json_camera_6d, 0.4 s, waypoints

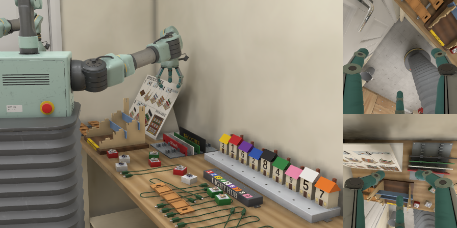R -8 -149 2179, 0 91 42, -3 42 -91, 76, tips 0 -46 147, 40 23 147, -40 23 146. L -638 -198 2125, -1 97 24, 99 -2 13, 142, tips 0 82 147, 71 -41 147, -71 -41 147. Base. Camera 666, 1 -97 -24
{"right": {"position": [-0.008, -0.149, 2.179], "rotation": [1.000, 0.016, -0.025, -0.030, 0.418, -0.908], "gripper": 0.076, "thumb": [0.000, -0.046, 0.147], "index": [0.040, 0.023, 0.147], "middle": [-0.040, 0.023, 0.146]}, "left": {"position": [-0.638, -0.198, 2.125], "rotation": [-0.134, -0.241, 0.961, 0.991, -0.023, 0.132], "gripper": 0.142, "thumb": [0.000, 0.082, 0.147], "index": [0.071, -0.041, 0.147], "middle": [-0.071, -0.041, 0.147]}, "base": [0.000, 0.000, 0.000]}

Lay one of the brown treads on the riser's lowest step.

{"right": {"position": [-0.010, -0.148, 2.182], "rotation": [1.000, 0.012, -0.025, -0.028, 0.416, -0.909], "gripper": 0.076, "thumb": [0.000, -0.046, 0.147], "index": [0.040, 0.023, 0.146], "middle": [-0.040, 0.023, 0.146]}, "left": {"position": [-0.640, -0.196, 2.129], "rotation": [-0.135, -0.237, 0.962, 0.991, -0.026, 0.132], "gripper": 0.142, "thumb": [0.000, 0.082, 0.147], "index": [0.071, -0.041, 0.147], "middle": [-0.071, -0.041, 0.147]}, "base": [0.025, 0.004, 0.169]}
